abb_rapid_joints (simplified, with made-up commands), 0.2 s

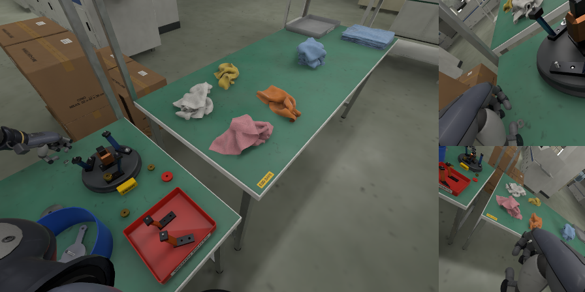R joints 88 88 -70 117 113 -73 -25, 416 -333 1131, 1 0 -100, 58 81 0, 12, tips 17 28 107, 17 66 107, 6 44 74, -10 40 66, -22 39 59. L joints 54 86 -97 48 165 -43 -82, 372 739 855, 0 0 -100, -100 8 0, 13, tips 17 -27 105, 18 -66 107, 6 -43 73, -10 -40 65, -22 -39 59. Torso joints 729. Base. Head 20 48. Camera 124 26 1439, 63 23 -74, 34 -94 0
T_ROB_R: MoveAbsJ [88.0,88.2,-69.6,116.5,113.5,-72.5,-25.1], v10, fine, tool0;
T_ROB_R: g_MoveTo 12.3;
T_ROB_R: Set_thumb [17.3,27.5,106.9];
T_ROB_R: Set_index [17.4,66.0,107.3];
T_ROB_R: Set_middle [6.5,43.7,74.3];
T_ROB_R: Set_ring [-9.6,40.2,65.9];
T_ROB_R: Set_little [-21.6,38.8,59.5];
T_ROB_L: MoveAbsJ [53.7,86.4,-96.7,47.5,165.1,-42.8,-81.6], v10, fine, tool0;
T_ROB_L: g_MoveTo 12.5;
T_ROB_L: Set_thumb [17.0,-27.1,105.4];
T_ROB_L: Set_index [17.5,-65.7,106.8];
T_ROB_L: Set_middle [6.3,-43.5,73.1];
T_ROB_L: Set_ring [-9.8,-40.3,65.1];
T_ROB_L: Set_little [-21.5,-39.1,58.9];
Set_torso [729.3];
Set_base [0.0,0.0,0.0];
Set_head [20.1,47.9];

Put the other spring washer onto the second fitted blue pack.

T_ROB_R: MoveAbsJ [88.1,88.2,-69.5,116.6,113.5,-72.6,-25.1], v10, fine, tool0;
T_ROB_R: g_MoveTo 12.2;
T_ROB_R: Set_thumb [17.1,26.8,107.0];
T_ROB_R: Set_index [17.3,65.7,107.2];
T_ROB_R: Set_middle [6.4,43.8,74.5];
T_ROB_R: Set_ring [-9.7,40.0,65.2];
T_ROB_R: Set_little [-21.4,38.8,59.6];
T_ROB_L: MoveAbsJ [39.3,85.1,-81.6,45.7,164.0,-42.7,-81.5], v400, fine, tool0;
T_ROB_L: g_MoveTo 16.0;
T_ROB_L: Set_thumb [16.8,-24.9,106.4];
T_ROB_L: Set_index [16.6,-68.2,107.6];
T_ROB_L: Set_middle [6.0,-43.6,73.2];
T_ROB_L: Set_ring [-9.8,-40.4,66.1];
T_ROB_L: Set_little [-21.4,-39.3,59.9];
